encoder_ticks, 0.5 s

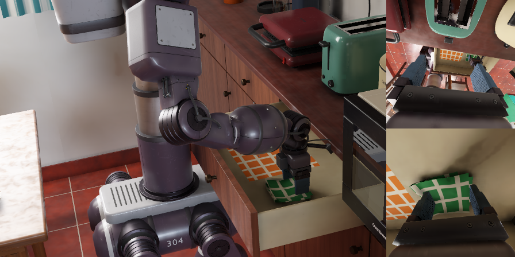R joints -10 34 -24 96 28 -73 20, 324 -343 735, 1 1 -100, 1 -100 -1, 74. L joints 88 24 -75 86 -90 88 -101, 546 -77 1181, 0 0 -100, 0 -100 0, 94. Torso joints 362. Camera -241 -1704 1670, 19 87 -45, 96 -26 -10
1938,2439,1779,3139,2370,1221,2281,74,3044,2323,1197,3027,1024,3048,894,94,362

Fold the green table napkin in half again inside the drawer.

1958,2425,1773,3083,2370,1250,2265,74,3044,2323,1197,3027,1024,3048,894,94,362
